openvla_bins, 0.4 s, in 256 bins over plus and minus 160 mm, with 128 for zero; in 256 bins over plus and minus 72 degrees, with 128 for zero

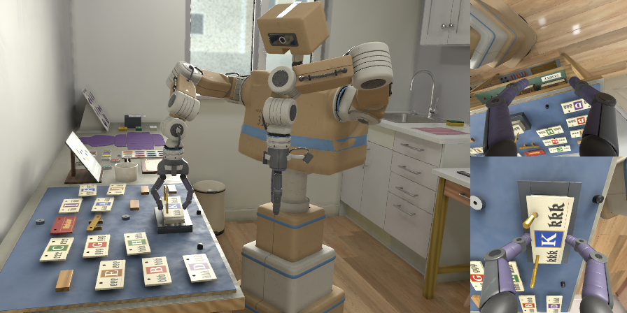R -188 147 1350, -4 97 22, 98 -1 22, 53, tips 0 -36 146, 0 34 146. L 102 119 1141, -3 97 22, -2 22 -97, 68, tips 0 43 146, 0 -42 147. Base. Camera 518, 3 -97 -22

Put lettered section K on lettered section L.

128 135 130 128 128 128 118 128 120 129 128 139 129 128 128 128 128 128 128 137 128 128 128 128 128 128 128 128 128
